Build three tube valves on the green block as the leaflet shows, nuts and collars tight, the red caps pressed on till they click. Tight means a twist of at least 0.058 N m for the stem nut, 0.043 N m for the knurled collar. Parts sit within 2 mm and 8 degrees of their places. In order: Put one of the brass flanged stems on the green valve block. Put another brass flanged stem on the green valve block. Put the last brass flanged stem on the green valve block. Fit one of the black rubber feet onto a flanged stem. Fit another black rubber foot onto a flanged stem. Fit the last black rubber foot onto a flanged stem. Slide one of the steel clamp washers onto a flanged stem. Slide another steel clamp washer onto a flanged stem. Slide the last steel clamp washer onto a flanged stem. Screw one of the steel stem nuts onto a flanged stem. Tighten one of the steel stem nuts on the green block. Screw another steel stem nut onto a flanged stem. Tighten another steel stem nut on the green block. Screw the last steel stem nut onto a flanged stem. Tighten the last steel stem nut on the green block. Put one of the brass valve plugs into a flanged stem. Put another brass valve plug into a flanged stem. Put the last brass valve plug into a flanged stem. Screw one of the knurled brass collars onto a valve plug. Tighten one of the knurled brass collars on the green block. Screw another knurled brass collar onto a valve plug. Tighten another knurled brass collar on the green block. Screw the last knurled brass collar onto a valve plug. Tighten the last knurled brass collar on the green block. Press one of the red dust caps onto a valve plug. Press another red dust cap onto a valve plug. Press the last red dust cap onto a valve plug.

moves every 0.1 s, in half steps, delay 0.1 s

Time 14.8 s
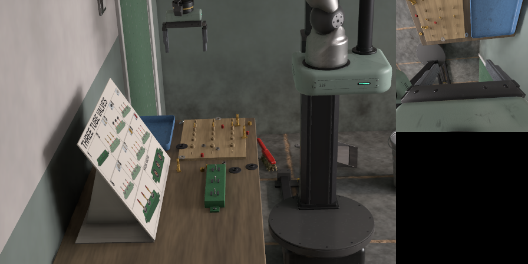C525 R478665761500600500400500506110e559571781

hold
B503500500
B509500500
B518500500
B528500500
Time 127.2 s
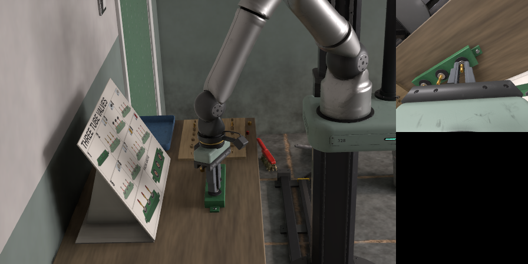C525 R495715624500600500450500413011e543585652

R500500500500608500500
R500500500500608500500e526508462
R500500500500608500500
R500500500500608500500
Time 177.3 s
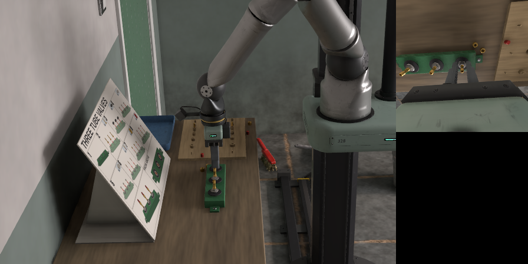C525 R496714656500600500492500600019e552586643

R500498500500388500500
R500500500500388500500
R498500501500388500500e486490535
R500500500500388500500
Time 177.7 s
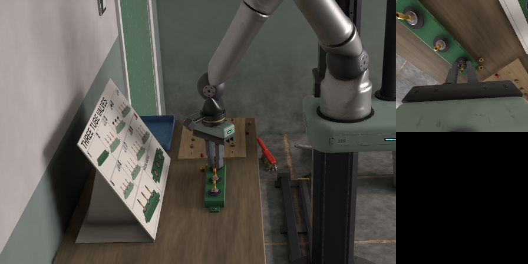C525 R496714656500600500419500558019e548582653

R500500500500388500500
R500500500500388500500
R500500500500388500500
R500500500500392500481
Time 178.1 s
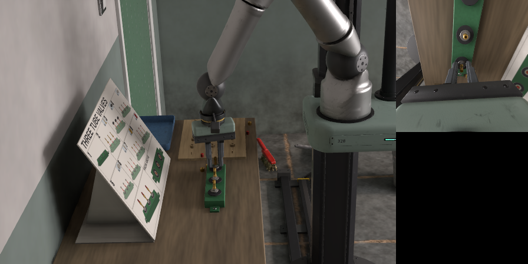C525 R496714656500600500403500475019e545579661

R500500500500428500500
R500500500500472500500
hold
hold
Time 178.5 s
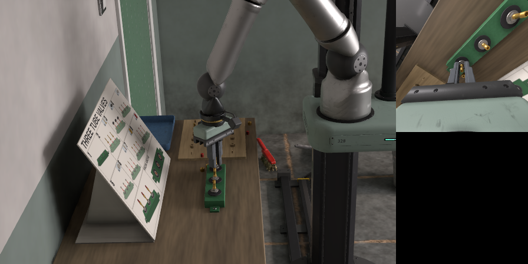C525 R496714656500600500431500428011e543579666

hold
R500500500500550500500
R500500500500598500500e514504463
R500500500500612500500
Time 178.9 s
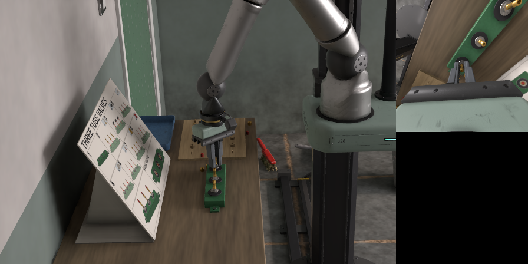C525 R496714656500600500414500449011e543579665

R500500500500612500500
R500500500500612500500
R499500498500612500500
R499500498500612500500e518514453
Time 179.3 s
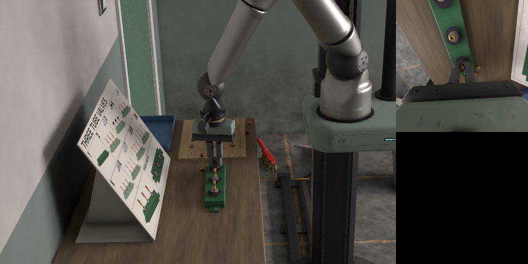C525 R496714656500600500405500533011e547580657

R499500498501612502500
R499500498501612502500
R498502501500612500500
R498502501500612500500
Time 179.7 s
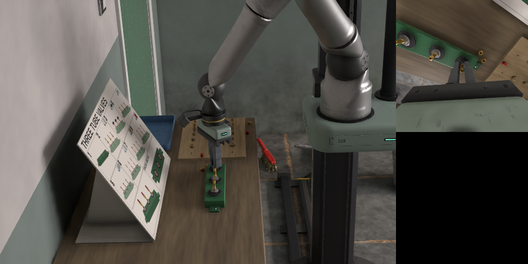C525 R497714656500600500464500593011e551584647

R497500499500612500500
R497500499501612502500
R498500501501612502500e518528453
R498502501501612502500
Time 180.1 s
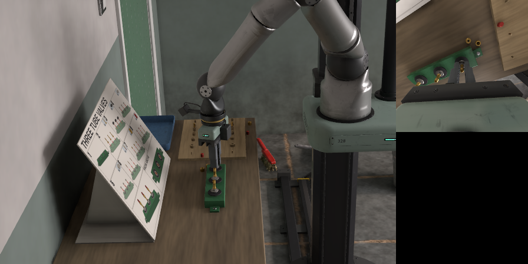C525 R497714656500600500548500588011e554588638

R498502501501614502500
R498500501500612500500
R498500501500612500500e514534463
R498502501501612502500
